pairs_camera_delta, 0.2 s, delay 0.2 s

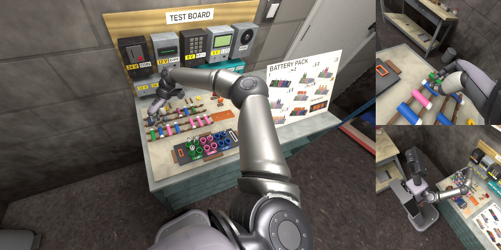R -114 -3 577, 18 81 56, -89 38 -26, 2, tips 13 28 104, 13 50 104, 5 36 61, -8 34 54. Base. Head -25 52. Camera 1386, 0 -61 -79

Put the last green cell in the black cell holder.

position x=-51 y=-13 z=+33 rotation rx=+10.2 ry=-0.2 rz=+10.2 grip=-2 thumb thumb_x=+0 thumb_y=+2 thumb_z=+0 index index_x=+0 index_y=-2 index_z=+0 middle middle_x=+0 middle_y=+0 middle_z=-2 ring ring_x=+0 ring_y=+0 ring_z=-2 | base forward=+0 left=+0 turn_left=+0.0
